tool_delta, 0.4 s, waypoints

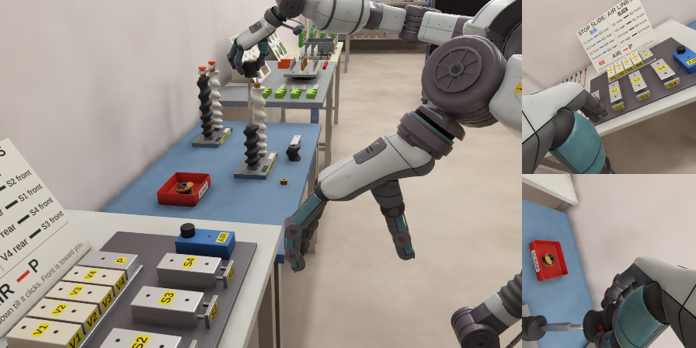R -52 270 1512, -15 87 47, -95 1 -31, 37, tips 22 27 153, 33 83 154, 8 87 154. L 108 335 505, 0 100 0, 100 0 0, 119, tips 22 14 152, 30 -130 154, 6 -130 154. Base. Camera 664, -1 40 92, 100 4 0

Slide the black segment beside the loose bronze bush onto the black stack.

R492502507500499500485t500512498i500494499m501491497 L500500500 B500500500
